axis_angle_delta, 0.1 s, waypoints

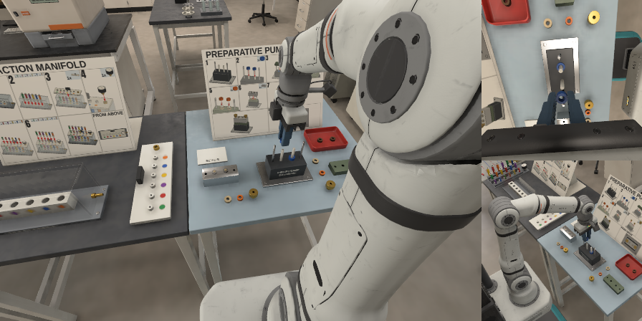R 449 -42 998, 0 0 -100, -100 -4 0, 18. Camera 2 139 1423, 67 -9 -74, -14 -99 0

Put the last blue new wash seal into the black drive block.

position: -0.1 -0.2 -1.7; rotation: -0.36 -0.92 0.12 0.3; gripper: 1.4
